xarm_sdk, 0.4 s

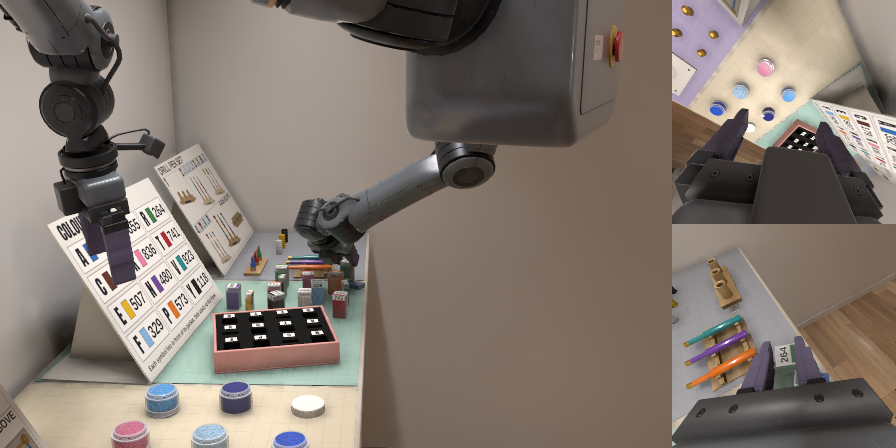R 529 -594 56, 5 -79 -61, -100 -6 0, 29. L 483 166 265, 5 -19 -98, 88 -46 14, 94. Base. Camera -216 836 533, 46 -85 -24, -88 -47 -1
right.set_servo_cartesian([529.1, -593.5, 56.3, 179.7, -52.3, -86.0])
right.set_gripper_position(266)
left.set_servo_cartesian([482.8, 166.3, 265.0, 172.0, 8.0, 61.1])
left.set_gripper_position(850)
base.move(0.0, 0.0, 0.0)

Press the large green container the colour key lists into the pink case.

right.set_servo_cartesian([529.1, -592.6, 77.3, 179.6, -52.2, -84.5])
right.set_gripper_position(174)
left.set_servo_cartesian([483.0, 166.2, 265.0, 172.0, 8.1, 61.1])
